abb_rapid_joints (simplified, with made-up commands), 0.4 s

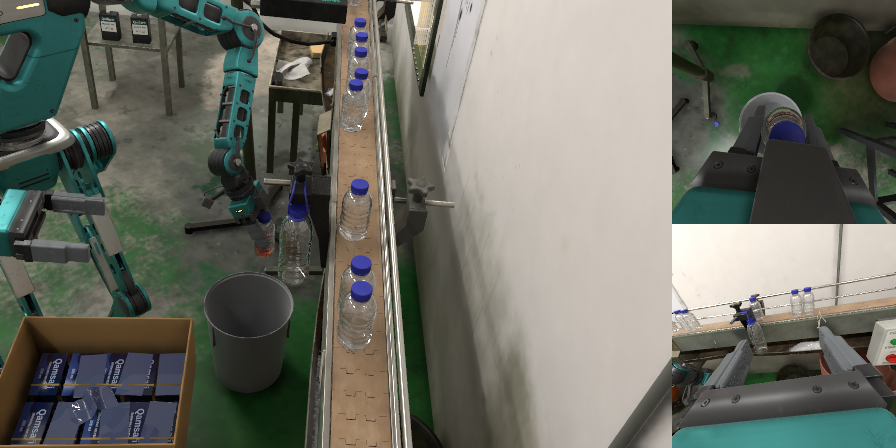R joints 78 57 -110 120 -64 -25 -45, 471 -64 907, 63 77 -9, 77 -63 0, 94. L joints 21 64 -80 97 6 -49 111, 325 399 545, 39 26 -88, 56 -83 0, 52. Torso joints 120. Camera 1184 -328 1535, -51 57 -64, 69 72 10
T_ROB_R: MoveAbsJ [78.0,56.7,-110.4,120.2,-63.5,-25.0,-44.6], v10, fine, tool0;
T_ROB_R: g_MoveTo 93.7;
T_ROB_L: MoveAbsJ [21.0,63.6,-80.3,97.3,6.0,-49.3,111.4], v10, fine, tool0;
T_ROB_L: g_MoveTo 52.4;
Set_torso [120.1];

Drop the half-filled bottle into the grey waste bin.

T_ROB_R: MoveAbsJ [78.0,56.7,-110.4,120.3,-63.5,-25.0,-44.6], v10, fine, tool0;
T_ROB_L: MoveAbsJ [15.6,49.3,-79.7,73.6,-3.2,-39.1,117.1], v300, fine, tool0;
T_ROB_L: g_MoveTo 46.7;
